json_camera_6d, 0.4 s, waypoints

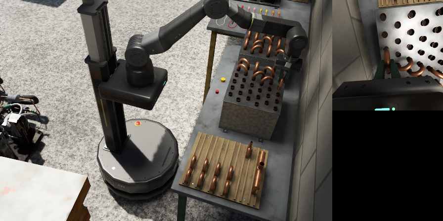R 545 -146 1472, -1 68 73, -94 -25 23, 14. Base. Camera 1254, 0 -68 -73
{"arm": {"position": [0.545, -0.146, 1.472], "rotation": [-0.338, 0.688, -0.641, -0.941, -0.252, 0.226], "gripper": 0.014}, "base": [0.000, 0.000, 0.000]}

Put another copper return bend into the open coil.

{"arm": {"position": [0.549, -0.134, 1.489], "rotation": [-0.339, 0.691, -0.638, -0.941, -0.248, 0.231], "gripper": 0.000}, "base": [0.000, 0.000, 0.000]}
